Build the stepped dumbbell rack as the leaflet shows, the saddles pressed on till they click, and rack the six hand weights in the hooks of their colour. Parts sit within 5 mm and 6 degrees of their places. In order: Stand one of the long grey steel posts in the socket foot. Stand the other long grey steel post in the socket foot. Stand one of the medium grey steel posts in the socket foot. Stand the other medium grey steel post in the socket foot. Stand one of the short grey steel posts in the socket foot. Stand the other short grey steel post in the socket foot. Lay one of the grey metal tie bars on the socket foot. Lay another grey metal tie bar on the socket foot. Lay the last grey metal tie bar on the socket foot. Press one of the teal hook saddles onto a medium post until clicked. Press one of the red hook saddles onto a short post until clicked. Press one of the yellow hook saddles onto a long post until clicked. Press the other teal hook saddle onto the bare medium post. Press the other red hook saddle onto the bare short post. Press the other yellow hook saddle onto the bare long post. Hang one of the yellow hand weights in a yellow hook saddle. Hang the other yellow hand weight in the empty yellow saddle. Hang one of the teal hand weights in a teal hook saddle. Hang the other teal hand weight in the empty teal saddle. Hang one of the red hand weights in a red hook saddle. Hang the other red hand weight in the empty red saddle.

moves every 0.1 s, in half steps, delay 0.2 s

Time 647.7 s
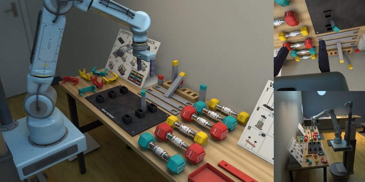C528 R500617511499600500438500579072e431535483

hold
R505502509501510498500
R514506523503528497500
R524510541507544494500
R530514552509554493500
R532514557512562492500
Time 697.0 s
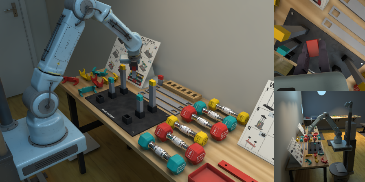C528 R491643575502590543600500495019e442546510

R375496471508454506500
R380524471510452506500
R392552474513452505500
R421580482514458504500e566526504
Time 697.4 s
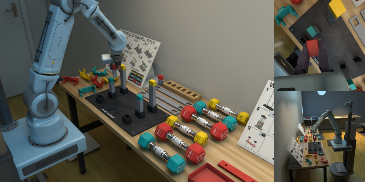C528 R465639569485588545596503526019e432539500

R445596486514464504500
R471590492509474504500
R486568496506484502500
R494536498
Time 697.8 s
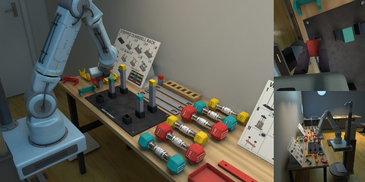C528 R446655565468583547583501556019e445544500

hold
R500500500500500500500
hold
hold
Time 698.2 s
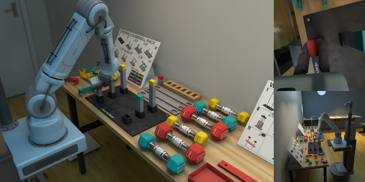C528 R445664564464581546579500561019e455551502

R502502501
R504508502501500503500
R502512501
R500512500
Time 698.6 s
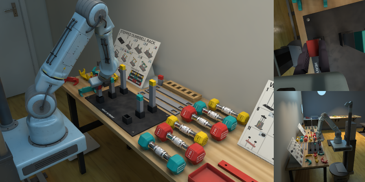C528 R445664564464581546579500561019e455551503

R500510500
R500510500
hold
R500502500
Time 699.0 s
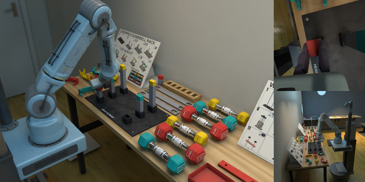C528 R445667565463580547579501561019e459553503

R500500500
hold
hold
R500514500
R500532500
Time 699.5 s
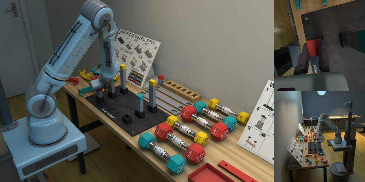C528 R445668565463580547579501561019e460554503

R500534500
R500526500
R500514500
hold
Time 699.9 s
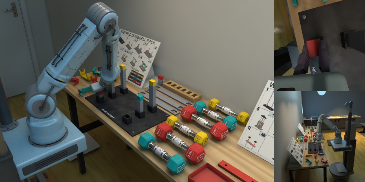C528 R445673565463580547579501561019e465559503

hold
R502500501500500500510
R504500502
hold
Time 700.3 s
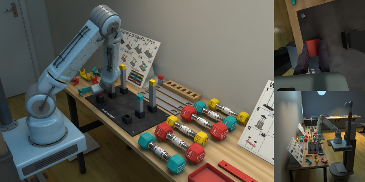C528 R445675565463580547579501561019e467561503

hold
hold
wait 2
R505474493
R509444489501498498500
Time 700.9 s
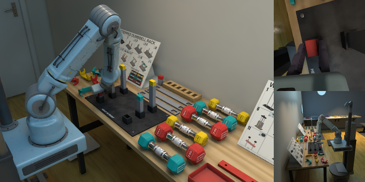C528 R446675565463580547579501561029e467560504

R507416488506484490500
R505398493512470481500
R503386497516458472500
R502386501518452467500
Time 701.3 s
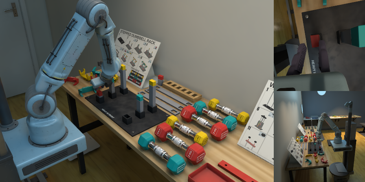C528 R447661563463581547574495567029e456551501

R507396503518450467500
R514408508518450468500
R522426514518448468500
R531440519518448467500
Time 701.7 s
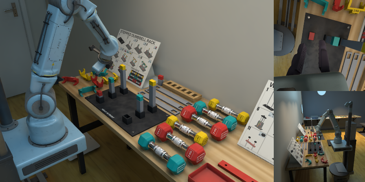C528 R449637563467583545543471586029e435538492

R539456525518448468500
R547472528516448468500
R555490534516446468500e552520506
R562506537515448469512
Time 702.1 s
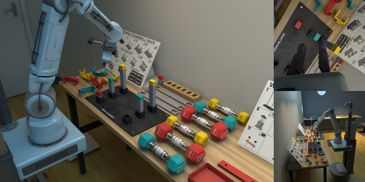C528 R456626567470585544499454589029e430536490

R574524542515450469500
R578538548515450469500
R585550551513448469500
R589556552513448469500
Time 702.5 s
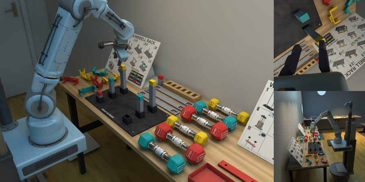C528 R470628575473587542454450574041e444542493

R589558552513448469500
R592562554513446469500
R590560553512448471500
R589560552511448470500
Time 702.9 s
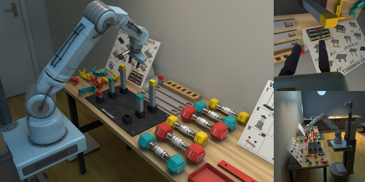C528 R490640586477589540419459543041e463556501

R592562556511446468500
R590560555511446470500
R585558551510450472500
R578554548508454475500
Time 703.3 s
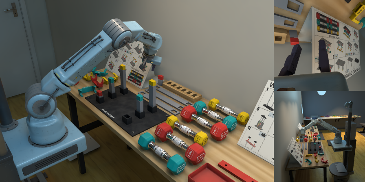C528 R509653597480590539403477503041e477576511

R567544541507460477500
R559538536506466481500
R537526524504476486500
R514514513
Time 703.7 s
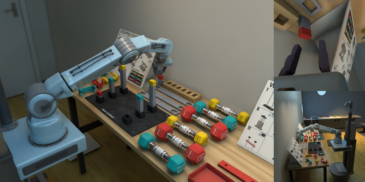C528 R525664607484591538405495470041e483598523

hold
hold
R499502502500500500500
R498516506
R495532511500498500500
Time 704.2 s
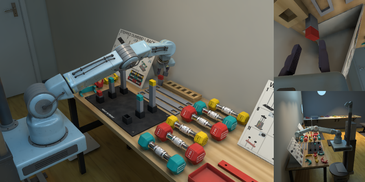C528 R528667609485591537407500463041e483607529

R494540515
R494540515
R498530514
R501520509
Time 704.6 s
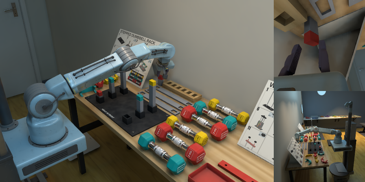C528 R528672611484591537408500462041e483612531

R500508504
hold
hold
R500500500500500500460
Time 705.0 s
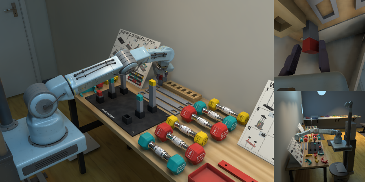C528 R527677613484591537408500462041e482616534

hold
hold
hold
hold
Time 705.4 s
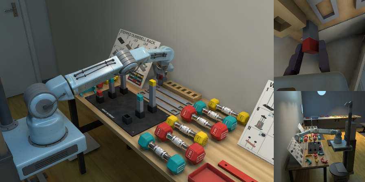C528 R527677613484591537408500462029e482616534

hold
hold
hold
R500476496495508502500
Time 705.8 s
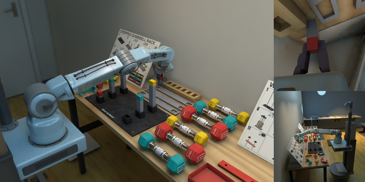C528 R527677613484591537408500462019e482616534

R496452490491518505500
R487444473487530505500
R482454455484540508500
R478460439481548509500
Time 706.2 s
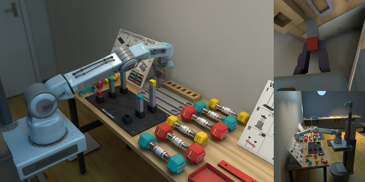C528 R527670611486593535404496471019e481612533

R470462427479554509500
R465464418480556507500
R464466415480558507500e467402454
R465468414481558505500
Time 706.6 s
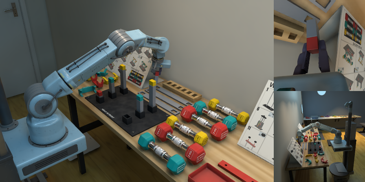C528 R521662598491596526401489509019e479590524

R463468413481558503500
R463468413482558501500
R463470413485560500500
R463470413486560498500
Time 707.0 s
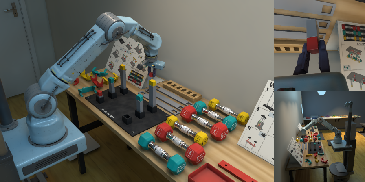C528 R513655579498599515415490552019e470569514

R463470413484560496500
R463470413484560496500
R464468411487560495500
R465468414489558491500
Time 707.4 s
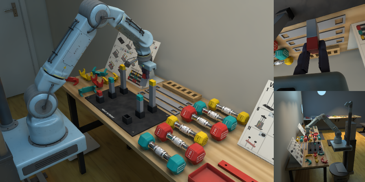C528 R505648559505600503447500585019e456554509

R463470413489558489500
R464474415492558488500
R467480419492558488500
R468490421491560485500
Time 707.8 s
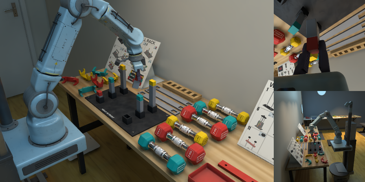C528 R497642540511599492489509599019e441543504

R471502429492558484500
R473518435495558481500
R475536440496558479500
R480558450496558479500
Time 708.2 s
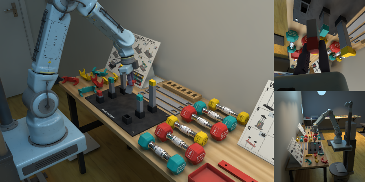C528 R490641524517597481534512593019e430538500

R486578461498554480500
R491586475500546480500e521538580
R495576485501536483500
R498552495500522489500
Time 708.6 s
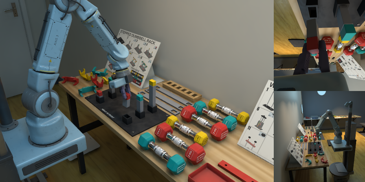C528 R486655513523593471570506571019e430540506

R499524497500510496500
hold
hold
R501502498
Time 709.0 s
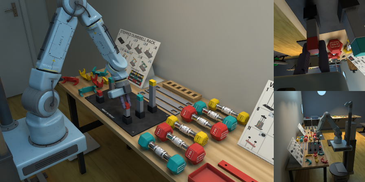C528 R486664512525591467579500561019e433546519

R502504496496498498500
R502504494496496498500
R503508499
R501510498
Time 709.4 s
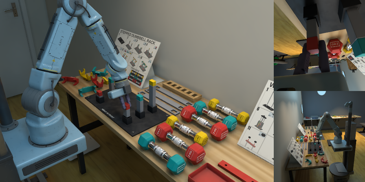C528 R486664512526591466578501562019e433547520

R500512500
R500510500
hold
hold
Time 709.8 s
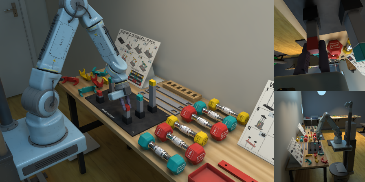C528 R486667511526591466578501563019e434548522

R500516500
R500534500
R499536502
R499522502
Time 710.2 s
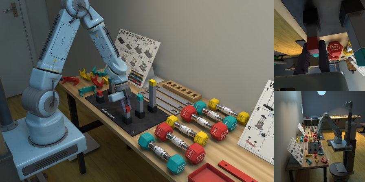C528 R486669511526591466578501563019e435550524

R500512500
R500504500
hold
hold
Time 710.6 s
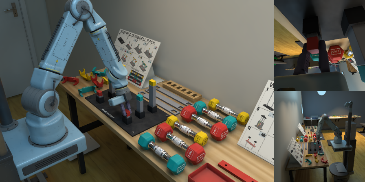C528 R486674512526590466578501563019e437554529

R502500501500500500510
hold
R501500503
hold
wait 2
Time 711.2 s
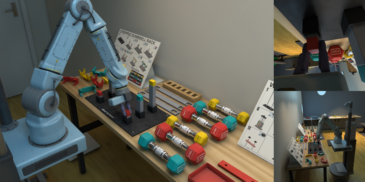C528 R487674512526590466578501563022e437554529

hold
hold
R494476508
R484452517502500501500
R466430525510500508500
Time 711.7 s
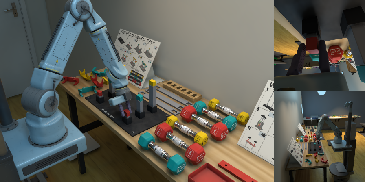C528 R486673512526590466578501563029e437554529

R457420534520500515500
R486422553523502516500
R528438573519500517500
R565456584513500514500
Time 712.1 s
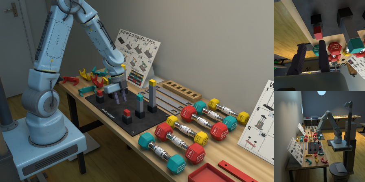C528 R480658519520595475578500563029e429542514

R578466583513500510513
R584474583511500509500
R588482580510500508500
R585510572510500506500e575550529
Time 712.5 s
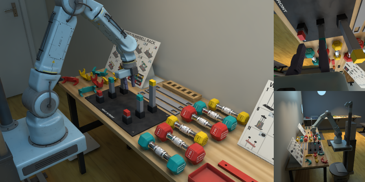C528 R493648536511598485578501562035e435543509

R581540565510500506500
R575570553510502506500
R567588548508500506500
R563594542508500506500
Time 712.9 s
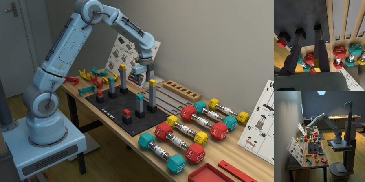C528 R511652551505600492578501562042e450553516

R562590539507500503500
R550572532506500502500
R534554523506500502500
R517530511
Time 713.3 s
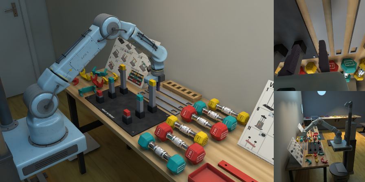C528 R524671560501600497578501562042e466571523

R507512503
hold
hold
R498518499
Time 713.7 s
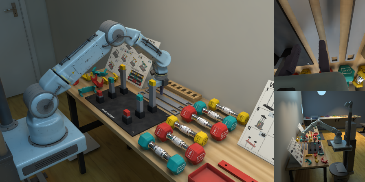C528 R527677562500600499578501562042e471579525

R498534499
R500544500
R500542500
R498534499
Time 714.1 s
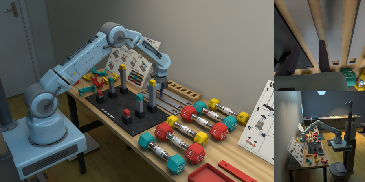C528 R527682562500600499578501562042e472581526

R497522497
hold
R500502500
hold
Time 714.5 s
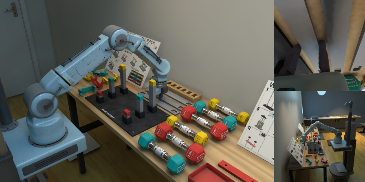C528 R527688561500600499578501562042e474585527

R500500500500500500460
R500500500500500500460
R500500500500500500461
hold
hold
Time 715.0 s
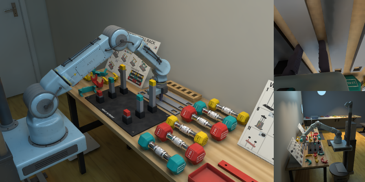C528 R527688562500600499578501562036e474585527

hold
hold
hold
R500476500
R500446500
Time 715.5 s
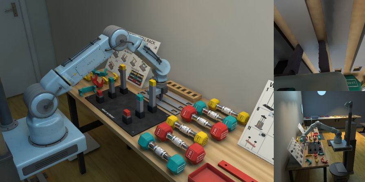C528 R527688562500600499578501562035e474585527

R498414499
R494398500
R489386500e466440477
R482386501e464442476
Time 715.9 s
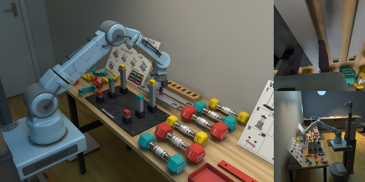C528 R527675562500600499578500562035e471579525

R473390502e457442478
R460394503e451440482
R442404504e442440482
R426416506499502502500e436438482
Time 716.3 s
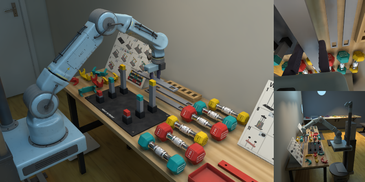C528 R522651562500600499578500562035e462566520

R411440506e434444481
R411470506
R433506504
R466530503
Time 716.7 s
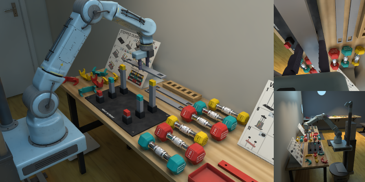C528 R506636563500600499579501561035e449553516

R489528500
R496510500
hold
hold
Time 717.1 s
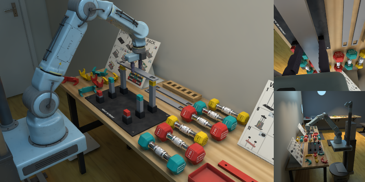C528 R499640563499600499579501561035e444550516

hold
R500502500
R504508502
R504510502
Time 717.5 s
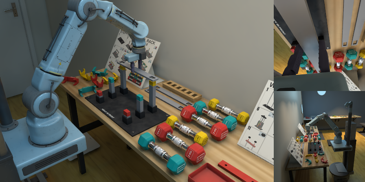C528 R499640564499600499579501561035e444550516

R502510501
R500510500
R500510500
R500510500
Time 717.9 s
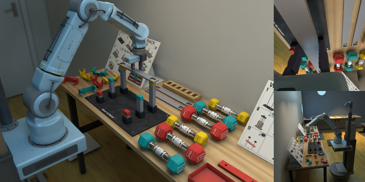C528 R499642564499600499579501561035e445551517

hold
hold
hold
R500524500
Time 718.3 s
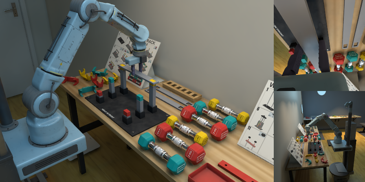C528 R499644564499600499579501561035e446552518

R500552500
R500570500
R500570500498500499500
R498572499
